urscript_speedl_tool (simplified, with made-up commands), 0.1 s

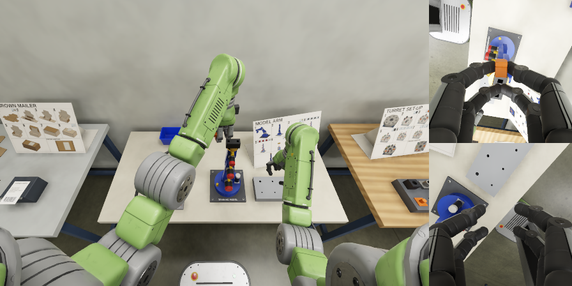R 271 686 359, 0 100 -1, 63 0 -78, 38, tips 18 -27 146, 18 27 147, -18 26 147, -18 -27 146. L 27 512 433, -2 100 -1, -20 0 98, 8, tips 18 12 146, 18 -12 146, -18 -4 145, -18 6 145. Base. Head 0 52. Camera 985, 0 79 61, 100 0 0

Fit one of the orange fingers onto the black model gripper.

right: speedl(in_tool([0.000, 0.000, 0.000, 0.00, 0.00, 0.00]), a=5)
right: rq_move(177)
right: set_thumb([0.000, 0.000, 0.000])
right: set_index([0.000, 0.000, 0.000])
right: set_middle([0.000, 0.000, 0.000])
right: set_ring([0.000, 0.000, 0.000])
left: speedl(in_tool([-0.196, -0.010, -0.012, 0.02, 0.05, 0.47]), a=5)
left: rq_move(255)
left: set_thumb([0.000, 0.000, 0.000])
left: set_index([0.000, -0.011, 0.006])
left: set_middle([0.000, 0.000, 0.000])
left: set_ring([0.000, 0.000, 0.000])
set_base([0.000, 0.000, 0.00])
set_head([0.00, 0.00])
